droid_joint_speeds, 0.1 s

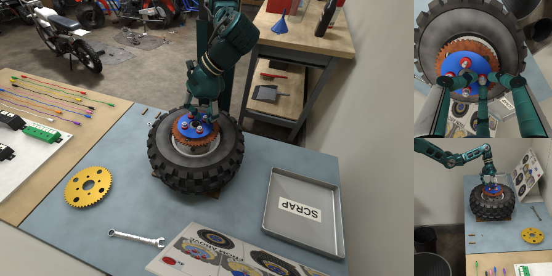R joints -17 41 59 -41 -101 -93, 586 84 217, 0 0 -100, -20 98 0, 22, tips 0 -20 152, 17 10 152, -17 10 152. Torso joints 835. Base. Camera 995 174 615, -63 -13 -77, -22 98 1

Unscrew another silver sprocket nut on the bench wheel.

[0.13, 0.57, -1.13, 0.49, -0.55, 1.74, 0.85, 0.000, 0.000, 0.000, 0.000, 0.000, 0.000, 0.000, 0.000, 0.000, 0.000, 0.000, 0.000, 0.00]
